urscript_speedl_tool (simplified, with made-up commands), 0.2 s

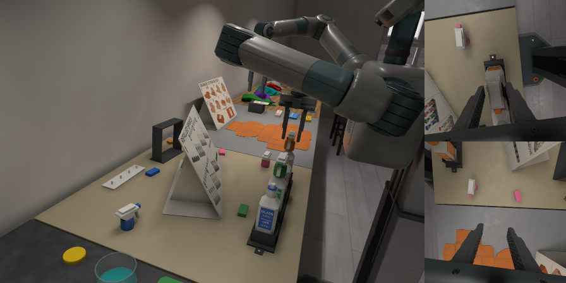R 227 239 1344, 0 100 -1, -89 0 45, 51. L 337 355 1041, 1 100 0, 93 -1 -36, 45. Base. Camera 563, 3 36 93, 100 -9 0

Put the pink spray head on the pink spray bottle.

right: speedl(in_tool([0.000, 0.001, -0.075, 0.00, 0.00, 0.00]), a=5)
right: rq_move(154)
left: speedl(in_tool([0.000, 0.000, -0.074, 0.00, 0.00, 0.00]), a=5)
left: rq_move(166)
set_base([0.000, 0.000, 0.00])
